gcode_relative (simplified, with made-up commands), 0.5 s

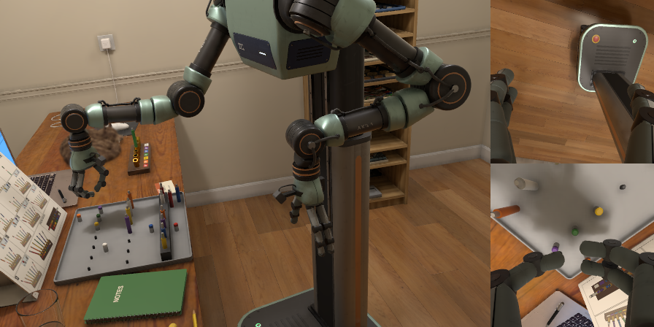R 572 -234 846, -1 0 -100, 79 62 -1, 16, tips 0 -17 129, 12 16 130, -12 16 130. L 131 261 840, 0 0 -100, 0 -100 0, 126, tips 0 75 145, 12 -74 147, -12 -74 147. Base. Camera 566 1073 1429, -31 -86 -40, -92 38 -9

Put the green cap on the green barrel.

T1 G91 G1 X0.7 Y0.7 Z-8.6 A0.0 B0.0 C0.0 S15.4
